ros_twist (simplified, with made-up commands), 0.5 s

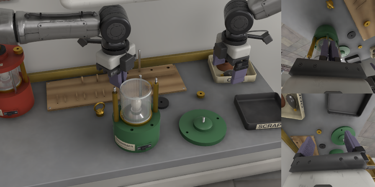R 240 -289 130, 0 1 -100, -98 -18 0, 87. L 217 39 165, 0 -1 -100, 60 -80 1, 7. Base. Camera -558 140 786, 74 -16 -65, -21 -98 0

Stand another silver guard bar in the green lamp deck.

right_twist: {linear: {x: 0.000, y: 0.000, z: 0.000}, angular: {x: 0.00, y: 0.00, z: 0.00}}
right_gripper: {position: 0.087}
left_twist: {linear: {x: 0.000, y: 0.000, z: -0.010}, angular: {x: 0.00, y: 0.00, z: 0.00}}
left_gripper: {position: 0.004}
cmd_vel: {linear: {x: 0.000, y: 0.000}, angular: {z: 0.000}}
